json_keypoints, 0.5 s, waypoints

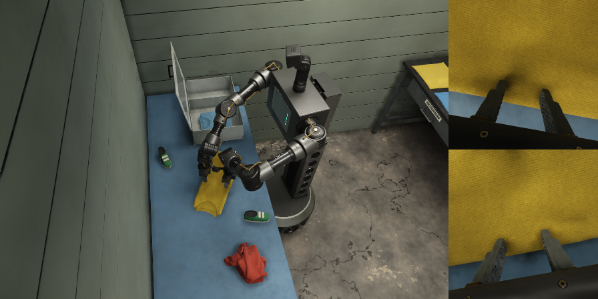R 579 40 27, -4 3 -100, 60 80 0, 51. L 474 119 28, 4 -3 -100, -60 -80 0, 48. Base. Camera 830 1129 1772, -19 -57 -80, -95 31 0
{"right": {"points": [583.8, 36.4, 146.7, 557.5, 11.6, 27.0, 599.7, 68.1, 26.8]}, "left": {"points": [469.5, 122.6, 147.4, 453.8, 91.9, 27.5, 494.6, 146.7, 27.6]}, "base": [0.0, 0.0, 0.000]}

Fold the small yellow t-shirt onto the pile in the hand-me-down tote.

{"right": {"points": [583.8, 37.4, 146.0, 558.4, 13.9, 26.2, 598.8, 68.1, 26.1]}, "left": {"points": [469.7, 123.1, 146.0, 454.0, 92.3, 26.1, 494.9, 147.1, 26.2]}, "base": [0.1, 0.0, 0.000]}
